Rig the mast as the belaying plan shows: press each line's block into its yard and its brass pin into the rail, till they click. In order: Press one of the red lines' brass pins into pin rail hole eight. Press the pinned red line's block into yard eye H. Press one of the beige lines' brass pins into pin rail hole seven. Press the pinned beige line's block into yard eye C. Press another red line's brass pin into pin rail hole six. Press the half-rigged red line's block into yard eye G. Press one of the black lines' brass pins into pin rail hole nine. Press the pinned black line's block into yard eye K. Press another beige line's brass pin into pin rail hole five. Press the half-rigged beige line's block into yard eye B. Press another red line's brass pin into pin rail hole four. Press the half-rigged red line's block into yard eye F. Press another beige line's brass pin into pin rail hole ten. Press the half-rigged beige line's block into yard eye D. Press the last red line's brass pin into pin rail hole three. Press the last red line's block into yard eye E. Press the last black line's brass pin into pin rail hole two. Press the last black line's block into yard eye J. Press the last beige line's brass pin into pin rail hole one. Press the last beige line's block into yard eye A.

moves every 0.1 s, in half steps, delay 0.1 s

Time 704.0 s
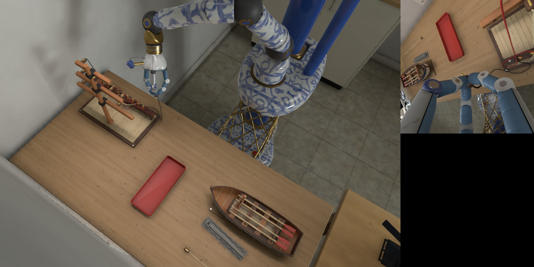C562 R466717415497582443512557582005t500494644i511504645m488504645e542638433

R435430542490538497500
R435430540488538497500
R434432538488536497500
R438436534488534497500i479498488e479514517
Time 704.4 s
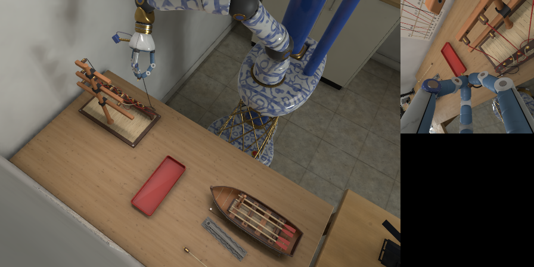C562 R452702424483578440535562570005t500493643i511504644m488504645e539638439

R445450522488528497500m522498488e479516511
R450464507490522497500
R457484491494514498500
R466498476496508500500
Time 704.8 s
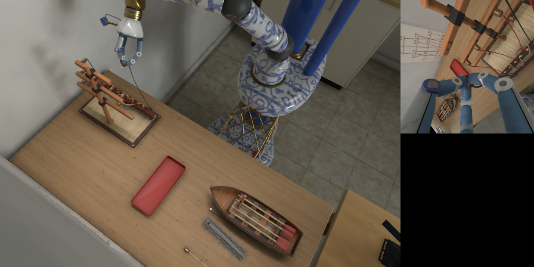C562 R441694426476575438548565560005t500493643i511504645m488504645e534642441

R474506470
R480508471
R485508479
R491506485m522497487
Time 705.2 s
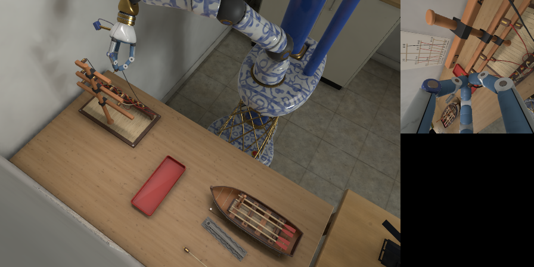C562 R436696420474574438548565558005t500493643i511504645m488504645e531646439

hold
hold
hold
hold
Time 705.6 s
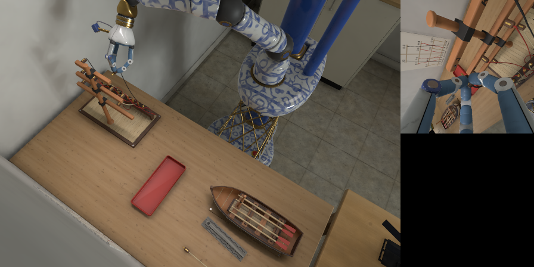C562 R436696419474574438548566558005t500493643i511504645m489504645e531646439

hold
hold
hold
hold
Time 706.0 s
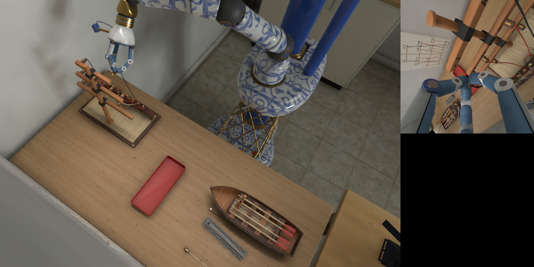C562 R436696419474574438548566558005t500493643i511504645m489504645e531646439

hold
R498500498
R495498492502502506500
R493498488507504512500
R493498484509506515500
R493498484509506515500
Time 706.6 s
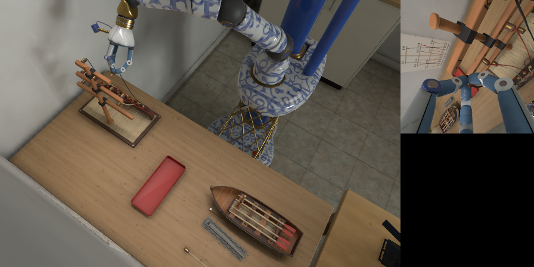C562 R434696418469574440546566559005t500493643i511504645m489504645e534644436

R493498486
R493498490
R494500494
R498500496500500498500
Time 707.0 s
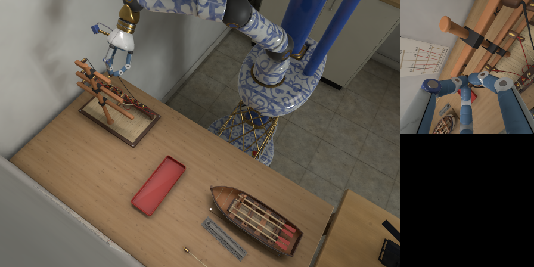C562 R433696415464574443543567560005t500493643i511504645m489504645e535644435

R498500498493500488500
R494502498485500479500
R492504501480500473500
R494504498482500475500
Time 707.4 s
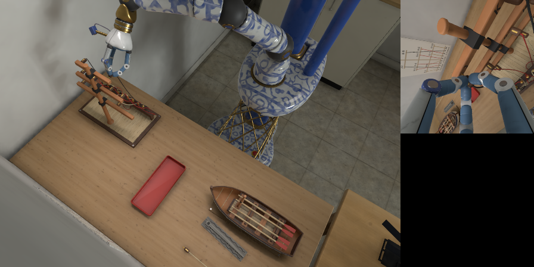C562 R432696415471574439550566556005t500493644i511505645m489505644e529649439

R500502496494500496500
R502502494505500520500
R505498492516500529500m521496488
R503498492520500523500t500501500i478497487
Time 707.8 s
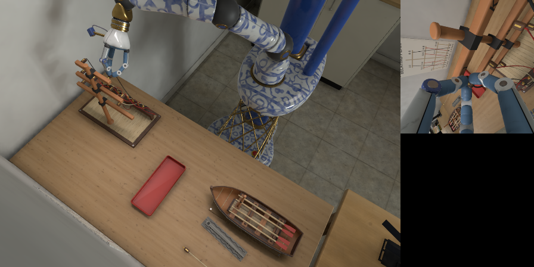C562 R432697415472572436551567554005t500493644i512505645m489505644e529648439

R498498496508500503500
R494498498491500485500
R492504501478500477500
R494506500475502482500e469528522
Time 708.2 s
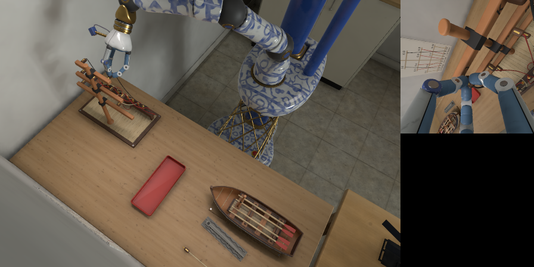C562 R432696414471573438550566556005t500494644i511505644m489505644e529648439

R498504496488502501500
R500500494503500516500
R502500494509500515500
hold
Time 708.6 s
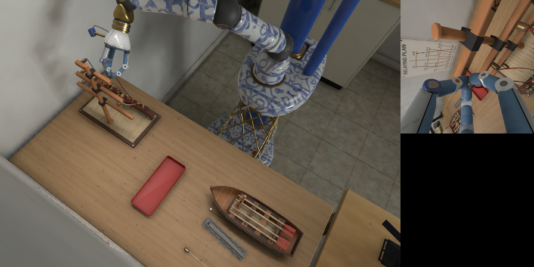C562 R432696414470569434549570551005t500494644i511505644m489506644e530647438

hold
hold
hold
hold
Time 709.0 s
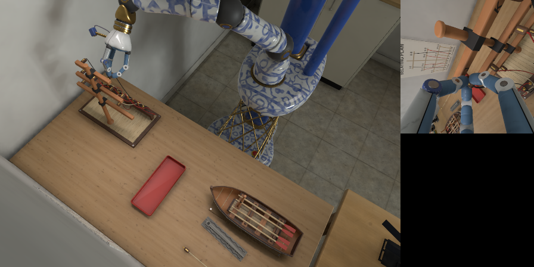C562 R432697414469570435548570552005t500494644i511505644m489506644e531647437

hold
hold
hold
hold
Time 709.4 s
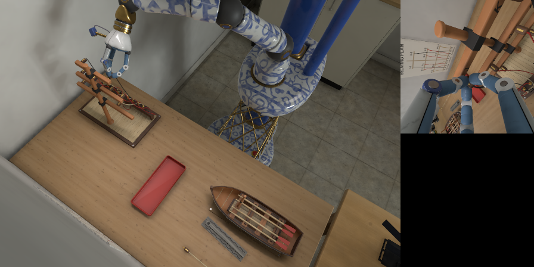C562 R432697414469570435548570552005t500494644i511505644m489506644e531647437

R499500492507500514500
R499500490513500521500t500503498i472492480m528491480
R497500492504500506500t500504498i470491479m529490479
R494500494491500487500i471492480m528491480
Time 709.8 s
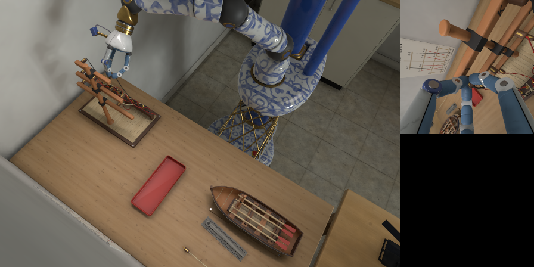C562 R432696414463570439543571556004t500495643i511505644m489505644e533645436

R494500498495500482500i472493481m528493481
R498498498505498488500
R500498500508498493500t500502499
R502500502i480492487m522494486
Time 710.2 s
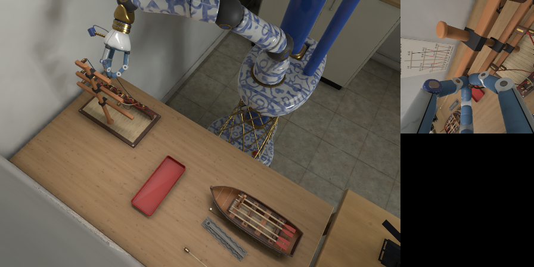C562 R432696414471573438549567556004t500495643i511505644m489505644e530648437

Rt500501499i492498496m508498496
Rt500500499i500501500m500501500
Rt500499500i500502500m499501500
Rt500498500i501502500m499501500
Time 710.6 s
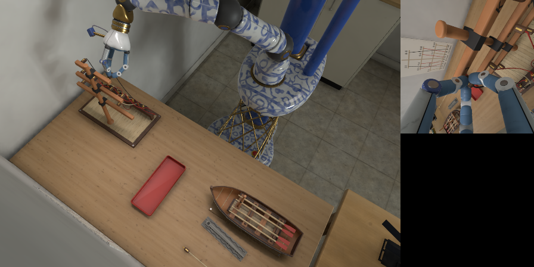C562 R432696414472574438550566556007t500494643i513505644m487505645e530648437

Rt500497501i501502500m499502500
Rt500497500i502502499m498502499
Ri502502500m498502500
Ri501501500
Rt500494501i501501501m499502501
R500500502t500492503i501501502m499501502
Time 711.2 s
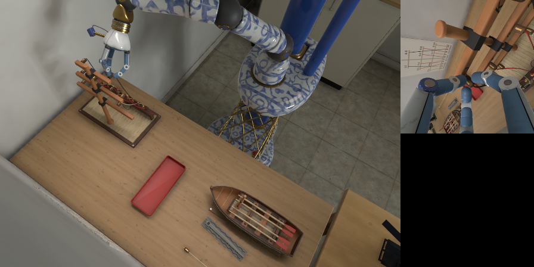C562 R432696414472574439550566556014t500490643i515508644m484508644e530648437

R502500506t500493503i501502502m499502502
R507500512t500495502
R513498519
R518500525496504500500i501501500
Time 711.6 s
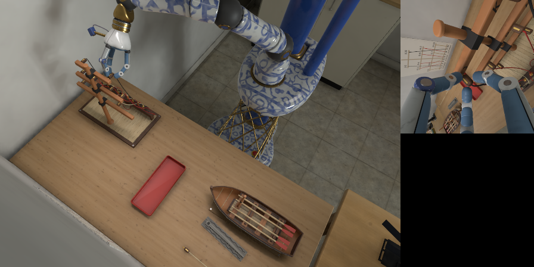C562 R433696416472574438550566556022t500481646i517510646m483510646e531647438

R518502525484510501500
R517506521474514502500
R513508517462520503500
R511508515454522503500e515482517
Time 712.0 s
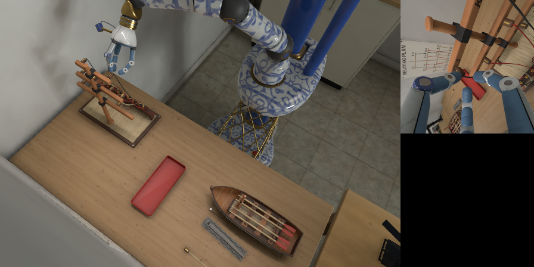C562 R436697420466564431553574542024t500480647i517510646m483510646e535641441

R511510515450522503500
R511512511448520501500
R511512511446520502500
R509510511448516501500t500503500i498499500m502499500
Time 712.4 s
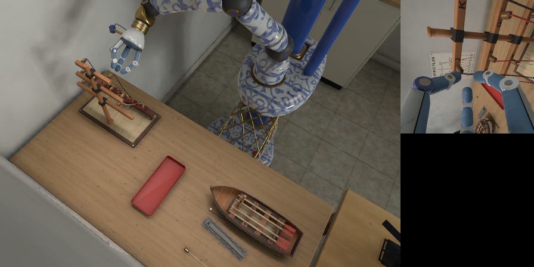C562 R438699422453535419556583504024t500480647i518510646m483510646e535640446

R505508508450512501500t500505500i496498500m504498500
R500506502454510499500t500505500m504498500
R498504498464508498500t500505500i496498500m504497500
R500502496476504500500t500505500i496498500m504497500
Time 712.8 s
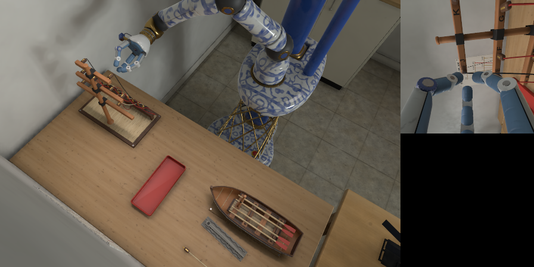C562 R439699423445507417554578470016t500485647i514509646m487508647e530644449

R500502496t500505500i496497500m504497500
Rt500505500i496497500m505498500
Rt500505500i496497500m505498500
Rt500505500i496498500m505497500
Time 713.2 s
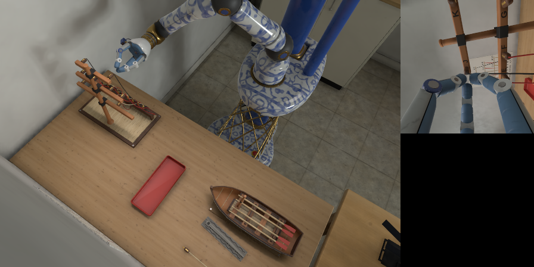C562 R439699423444501417554576464004t500492647i510506647m491505647e529645450

Ri495498500m504497500
R495498492i495497499m504497499
R491496483500498500500t500505497i495497497m506496496
R486498477t500506497i495497497m507495496
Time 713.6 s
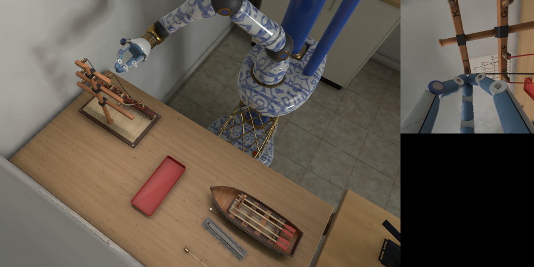C562 R438699422444501417554576464000t500493648i507504648m493504648e529645449

R486500477t500506497i495497497
R487498479e495508484
R489498481t500512494i488493492m514492491
R489500481t500524484i473484477m529483475
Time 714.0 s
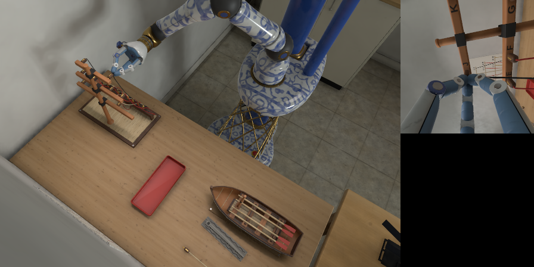C562 R435699418445501417554576465000t500494647i507504647m494504648e528646447

R486500475t500534473i462478460m539476457
R486502475t500534472i462477458m540475454
R482502475
R482502475
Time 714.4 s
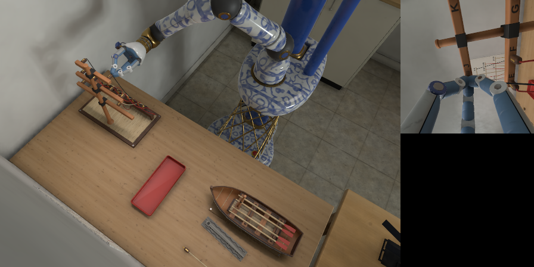C562 R435699416444501417554576465000t500497646i505505646m495505647e528647446

hold
hold
hold
hold
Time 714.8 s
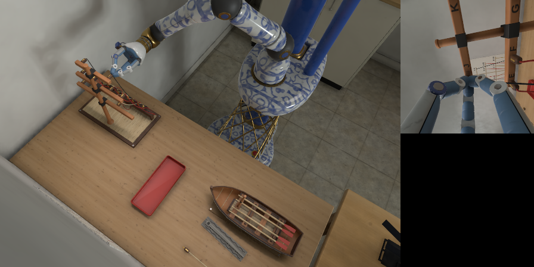C562 R435699416445501417554576465000t500497645i505505646m495505647e528647446

hold
hold
hold
hold
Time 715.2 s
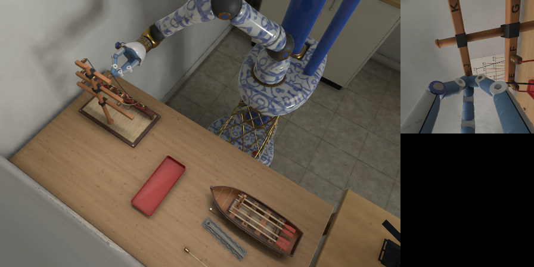C562 R435699416445501417554576465000t500497645i505505646m495505647e528647446

hold
hold
R484502475t500529477i465478464m537476460
R487502479t500515489i479486482m522485480
